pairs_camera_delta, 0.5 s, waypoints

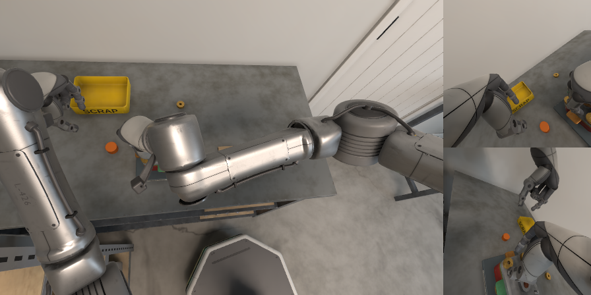R -193 13 536, -14 39 91, -78 -61 14, 22, tips 14 24 134, 16 77 136, 7 47 80, -11 43 72. L -320 -71 485, -4 39 92, 0 92 -39, 23, tips 14 -23 134, 16 -78 135, 7 -47 80, -11 -44 71. Base. Camera 1506, 15 -40 -91

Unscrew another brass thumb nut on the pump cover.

R: position x=-4 y=+12 z=+31 rotation rx=-0.4 ry=-0.1 rz=+0.6 grip=+1 thumb thumb_x=+0 thumb_y=+0 thumb_z=+0 index index_x=+0 index_y=+0 index_z=+0 middle middle_x=+0 middle_y=+0 middle_z=+0 ring ring_x=+0 ring_y=+0 ring_z=+0 | L: position x=+0 y=-1 z=+0 grip=+1 thumb thumb_x=+0 thumb_y=+0 thumb_z=+0 index index_x=+0 index_y=+0 index_z=+0 middle middle_x=+0 middle_y=+0 middle_z=+1 ring ring_x=+0 ring_y=-1 ring_z=+0 | base forward=+0 left=+0 turn_left=+0.0
